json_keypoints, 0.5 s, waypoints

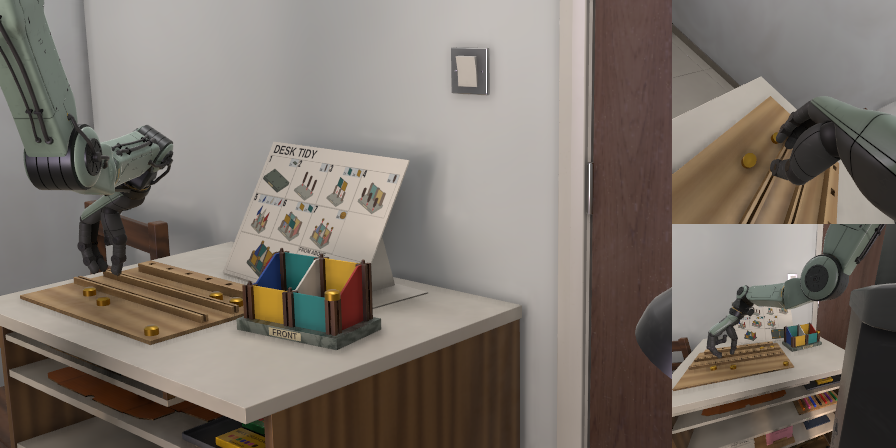R 122 573 76, 1 0 -100, -76 65 -1, 30, tips 20 32 149, 31 81 150, 8 81 150, -13 48 79. Base. Camera 451 -1491 581, 6 98 -21, 100 -6 -4
{"arm": {"points": [121.8, 573.2, 195.7, 141.5, 556.4, 75.9, 103.4, 589.0, 75.6], "thumb": [19.6, 31.8, 148.5], "index": [30.7, 80.8, 149.7], "middle": [8.3, 81.2, 149.7], "ring": [-13.2, 48.2, 79.4]}, "base": [0.0, 0.0, 0.000]}

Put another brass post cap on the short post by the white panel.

{"arm": {"points": [77.9, 609.2, 174.4, 97.4, 594.1, 54.3, 58.4, 625.9, 54.5], "thumb": [19.5, 31.6, 148.6], "index": [30.9, 81.3, 150.0], "middle": [8.6, 81.6, 149.8], "ring": [-13.2, 48.0, 79.2]}, "base": [-0.2, 0.0, 0.000]}
